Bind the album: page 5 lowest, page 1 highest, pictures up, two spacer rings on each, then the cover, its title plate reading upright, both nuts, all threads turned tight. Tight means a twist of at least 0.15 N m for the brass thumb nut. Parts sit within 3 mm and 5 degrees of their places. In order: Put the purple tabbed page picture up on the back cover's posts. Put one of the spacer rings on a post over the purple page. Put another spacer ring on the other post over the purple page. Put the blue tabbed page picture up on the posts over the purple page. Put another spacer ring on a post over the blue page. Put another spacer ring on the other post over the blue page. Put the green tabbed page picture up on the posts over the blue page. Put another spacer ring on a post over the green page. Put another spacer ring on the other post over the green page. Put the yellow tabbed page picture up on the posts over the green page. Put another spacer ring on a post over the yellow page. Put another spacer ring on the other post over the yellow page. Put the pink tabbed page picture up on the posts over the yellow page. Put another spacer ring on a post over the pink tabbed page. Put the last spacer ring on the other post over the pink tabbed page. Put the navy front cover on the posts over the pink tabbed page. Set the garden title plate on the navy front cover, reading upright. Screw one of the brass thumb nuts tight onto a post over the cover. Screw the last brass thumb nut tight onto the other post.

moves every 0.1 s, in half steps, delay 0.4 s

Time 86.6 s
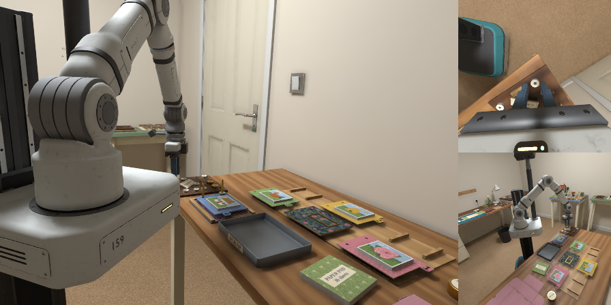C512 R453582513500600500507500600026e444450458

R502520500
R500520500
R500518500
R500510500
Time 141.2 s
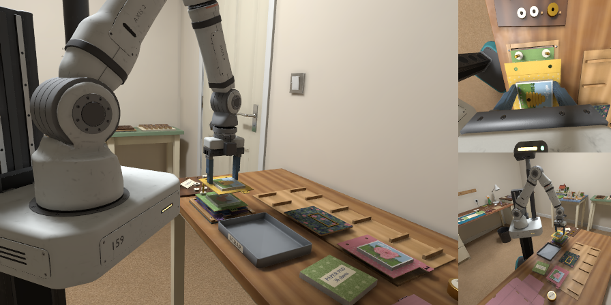C512 R497568459500600500588500548073e468429423

R500500502
R497502505
R496504509
R496504509500498500500
R496502509
R494502509
R494504509
R496504507
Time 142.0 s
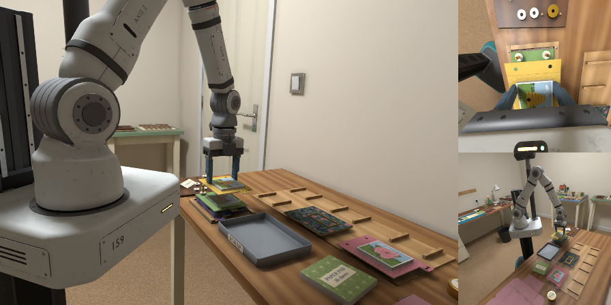C512 R496569460500600500588500548073e468430424

R496504507
R494504507500498500500
R494506507
R497508503
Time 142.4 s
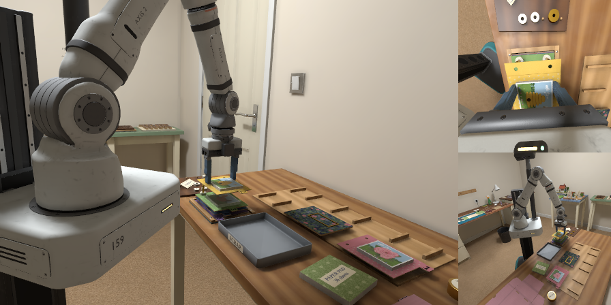C512 R495570462500600500587500549073e468431426

R500510500
R500510500
R500510500
R500510500
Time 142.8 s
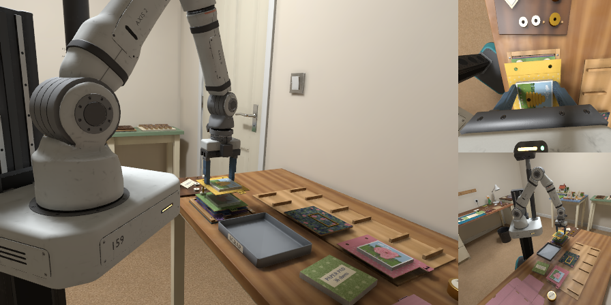C512 R494571464500600500587500549073e468431427

R500510500
R500510500
R500500500
hold
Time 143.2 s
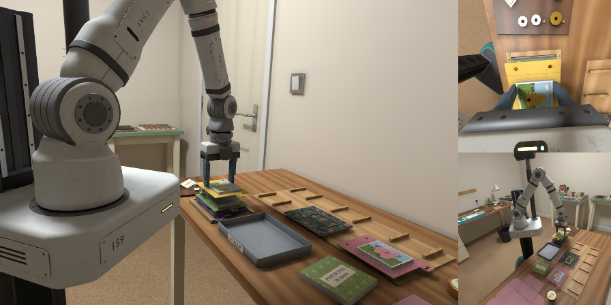C512 R494573464500600500587500549073e469433429

hold
hold
hold
hold
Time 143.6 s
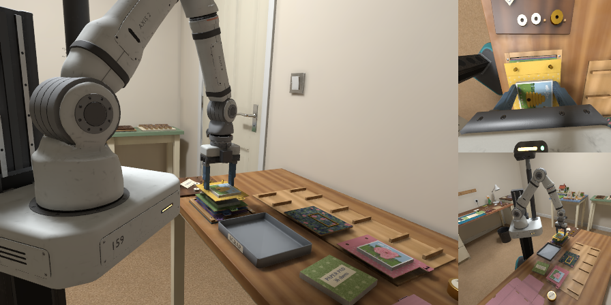C512 R494575464500600500587500549073e469434430

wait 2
R502500500500502500500
hold
R500500500
R498500500
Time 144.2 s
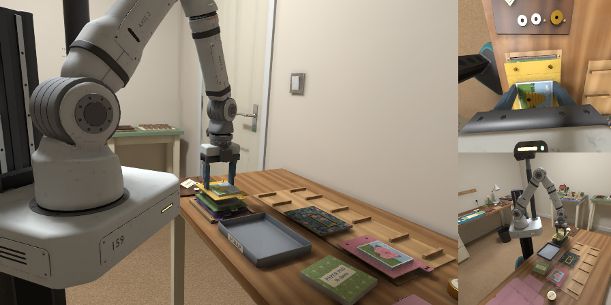C512 R494574464500600500587500549073e469433429

hold
hold
R500500498
R502500499
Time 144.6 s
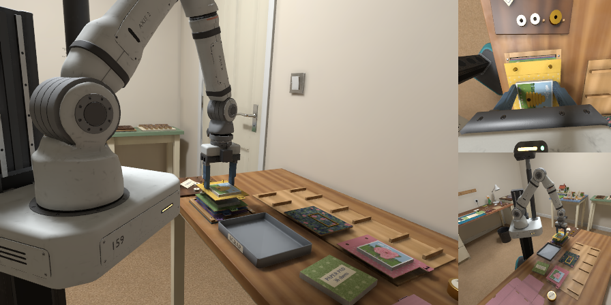C512 R494574464500600500587500549073e469434429

R502500500
hold
R500502500
hold
hold
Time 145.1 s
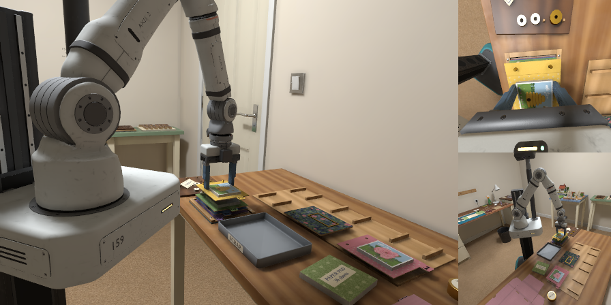C512 R494574464500600500587500549073e469434429

hold
hold
hold
R498502500
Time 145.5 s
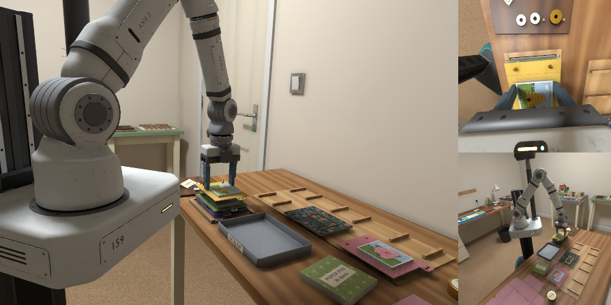C512 R494575464500600500587500549073e470434430

R498504500
R500508500
R500510500
R502510500
R500508500
R500508500
R500508500
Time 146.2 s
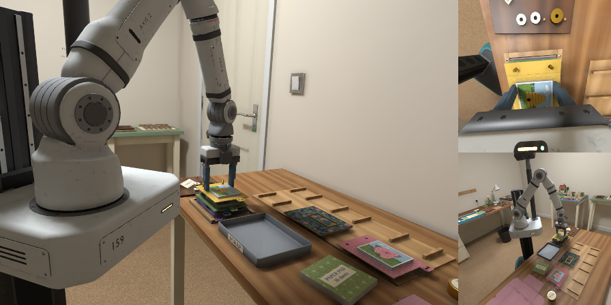C512 R494576464500600500587500549073e470434430

R500510500
R500510500
R500506500
R500502500
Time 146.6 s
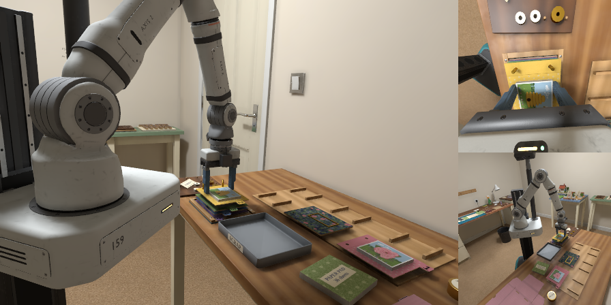C512 R494578464500600500587500549073e471436432

hold
hold
R500500500500502500510
R500500500500502500509
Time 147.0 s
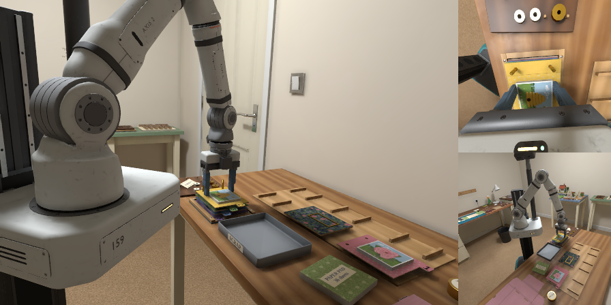C512 R494580464500600500587500549073e472437433

R500500500500500500500
hold
R500490500
R500472500
R500452500
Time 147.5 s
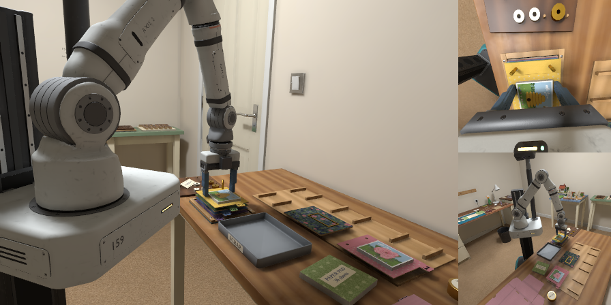C512 R494580464500600500588500548083e472437433

R500436500
R496442507500492500500
R488462522500480500500
R482486539500460500500
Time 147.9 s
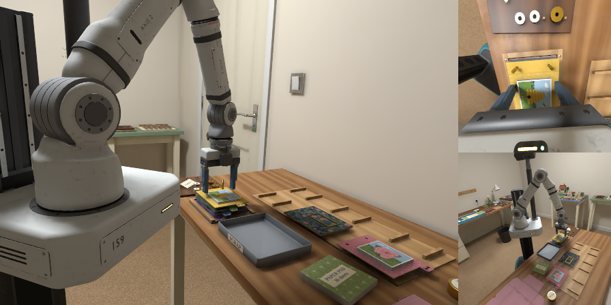C512 R494576464500600500588500548082e470435431

R476504554500438500500
R473518559500426500500
R472524561500422500500
R473528559500420500500
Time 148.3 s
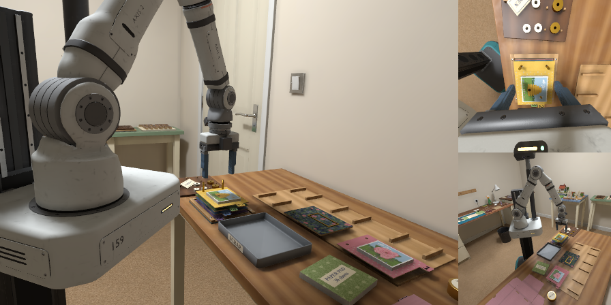C512 R493566467500600500582500557082e465429425

R473528559500420500500
R473528557500428500500
R474530555500440500500
R479532544500460500500
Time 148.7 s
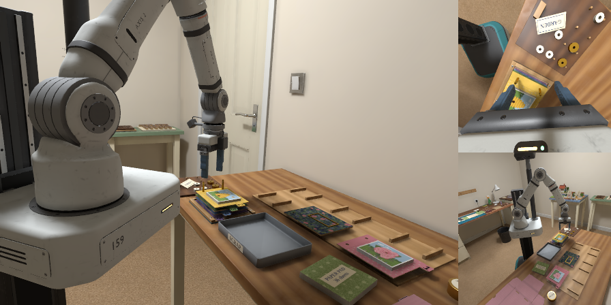C512 R487570480500600500540500592082e463433433

R487530528502482500500
R493522513
hold
R500502502
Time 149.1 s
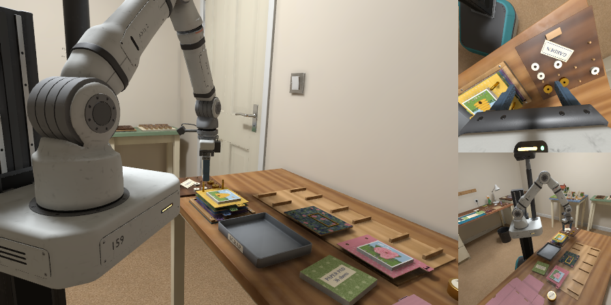C512 R482576492500600499491501600082e461440443

hold
hold
hold
R500502500500500500460
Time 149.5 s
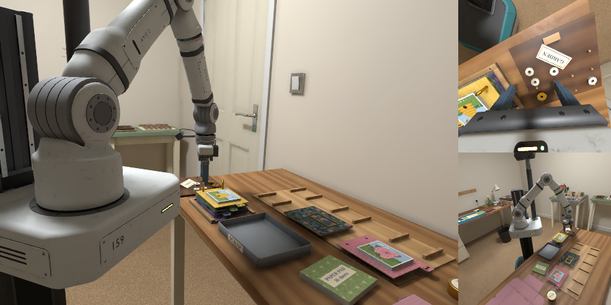C512 R481580495500600500487500599082e461444447

R500506500500500500460
R502508500500500500460
R502508500500500500460
R502510500500500500460
R500514500500500500463
R500520500
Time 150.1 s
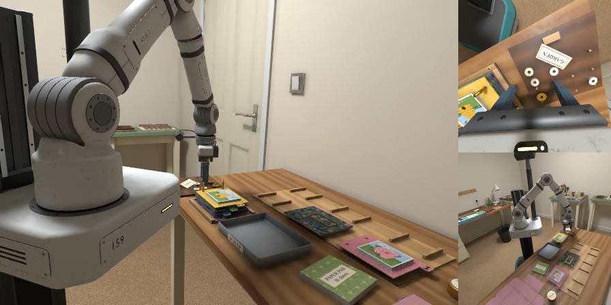C512 R481581495500600500487500599076e461445448

R500524500
R502524500
R500522500
R500514500
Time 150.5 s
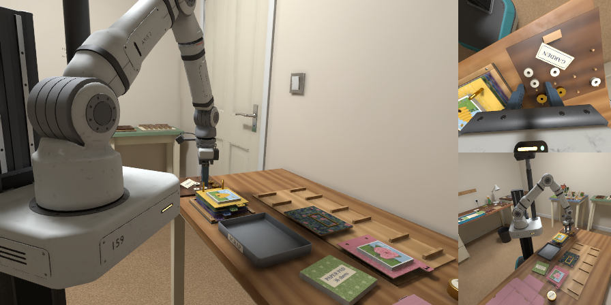C512 R481583495500600500487500599040e462446449

hold
hold
R500502500500500500486
hold
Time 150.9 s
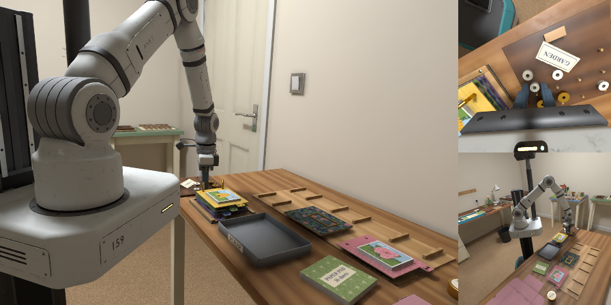C512 R481588495500600500487500599025e463450452

hold
hold
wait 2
R500492502
R500476502
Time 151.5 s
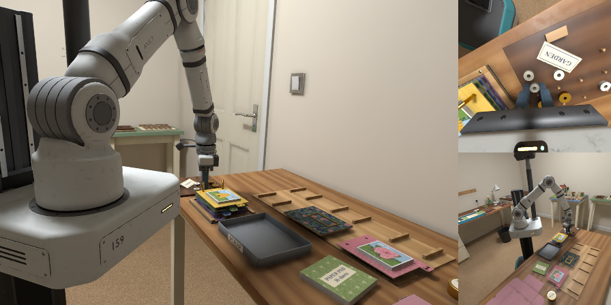C512 R481588495500600500487500599020e463450452

R503456497
R509438490
R515440483500514500500
R520454476498538500500
R526468471498556500500
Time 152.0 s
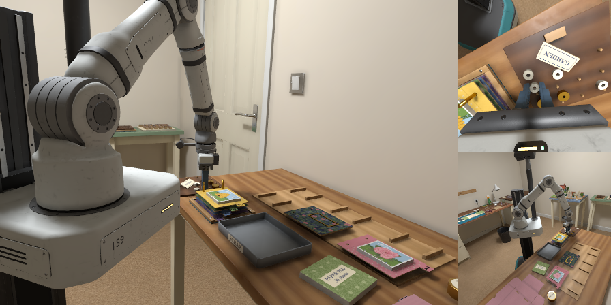C512 R481586495500600500487500599019e463448451

R527476468500568500500
R529480466500572500500
R530484464500574500500
R532486465500574500500
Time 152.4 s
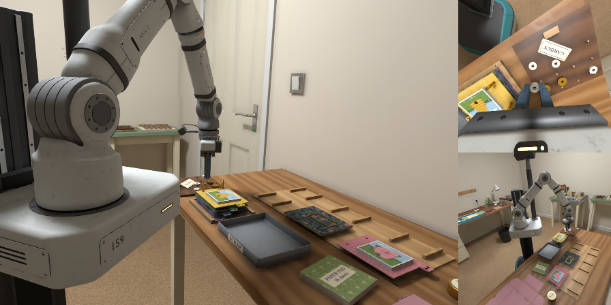C512 R484575492500600500500500600019e462440443

R530486464500572500500
R530488464500566500500
R532490465500552500500
R526498471500534500500
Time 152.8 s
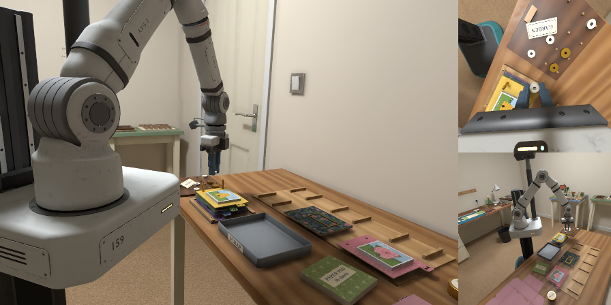C512 R490570484500600500550500587019e464436437

R515510481
R506512493
R502506499500500500500
hold
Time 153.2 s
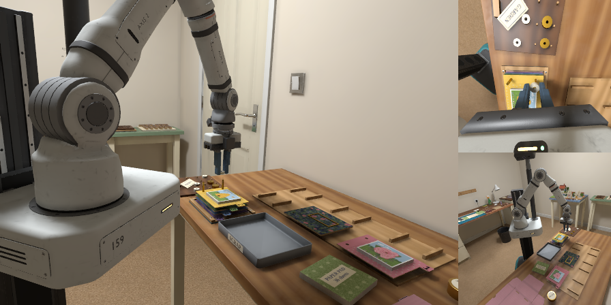C512 R497568477500600500584500554019e467434432

hold
hold
hold
hold
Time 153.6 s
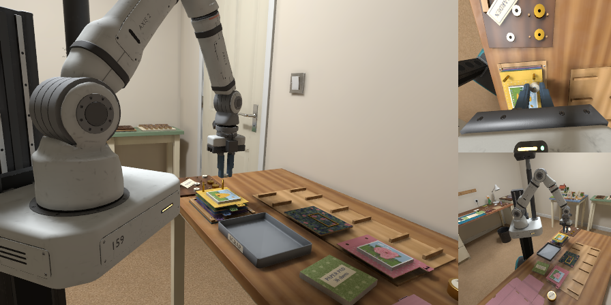C512 R499569474500600500588500548019e469434431

hold
R498502501
R497504503
R496506507
R496506507
R496506507
R496506507
R496508507
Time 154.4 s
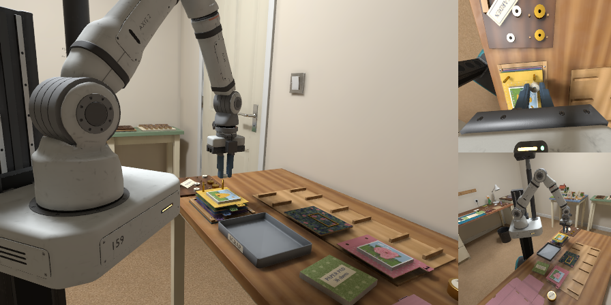C512 R498570475500600500588500548019e469435432

R497508503
R498508501
R498510500
R500512500
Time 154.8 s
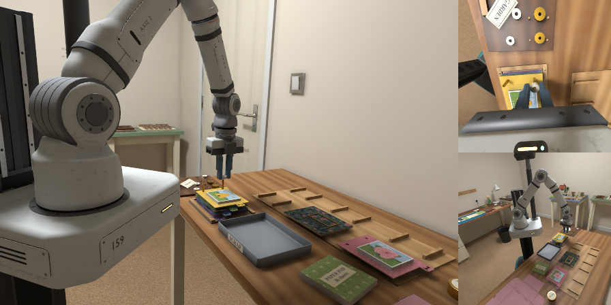C512 R497571476500600500588500548019e469436433

R500512500
R500510500
R500508500
R500510500
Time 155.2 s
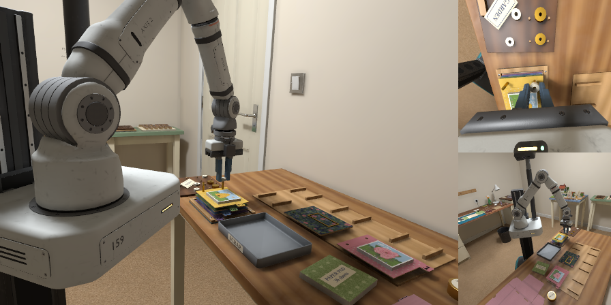C512 R497574477500600500588500548019e469437435

R500510498
R500510498
R500510500
R500512500
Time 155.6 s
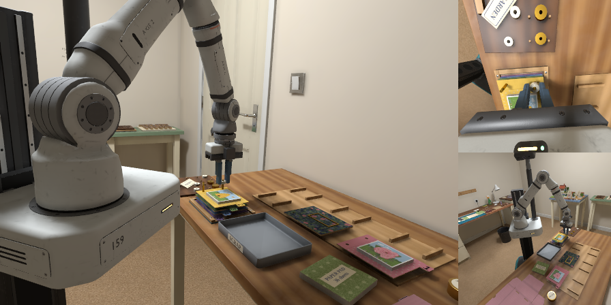C512 R497576477500600500588500548019e470438436

R500510500
R500510500
R500510500
R500508500
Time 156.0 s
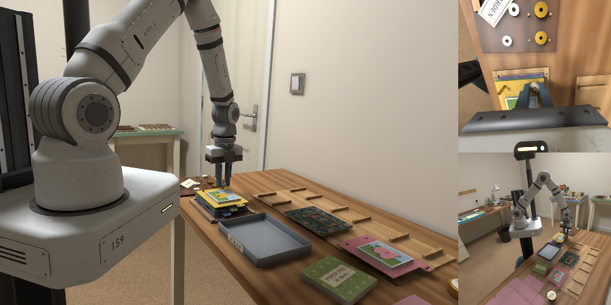C512 R497578477500600500588500548019e471440437

hold
hold
R500500500500500500510
R500500500500500500507
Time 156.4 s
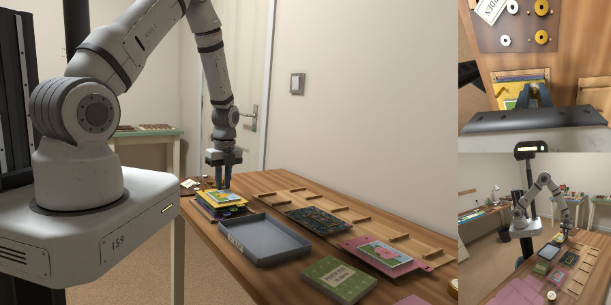C512 R497580477500600500588500548019e472441439

hold
hold
R500498500
R500486500
R498474500
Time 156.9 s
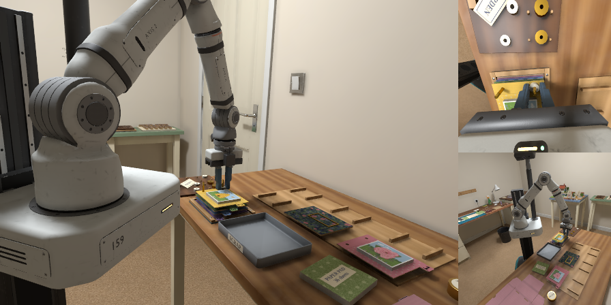C512 R497581477500600500588500548026e472441439

R488472505500492500500
R480478514500478500500
R472488520500456500500
R467496523500438500500
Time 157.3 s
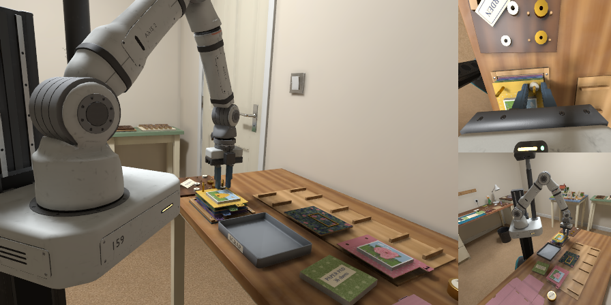C512 R497579477500600500588500548026e471441438

R464502522500428500500
R464504522500426500500
R466504522500426500500
R465504524500426500500
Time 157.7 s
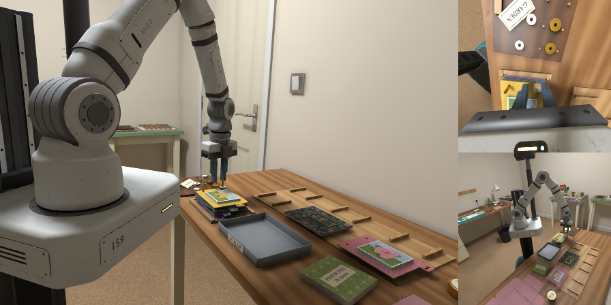C512 R492575481500600500569500572026e466438438

R466506522500428500500
R466508522500430500500
R464512522500444500500
R466518522500462500500
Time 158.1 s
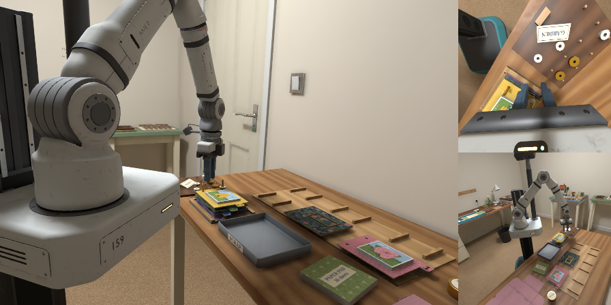C512 R485576485500600500527500596026e463439440

R476524515500480500500
R488528507
R497518503
hold
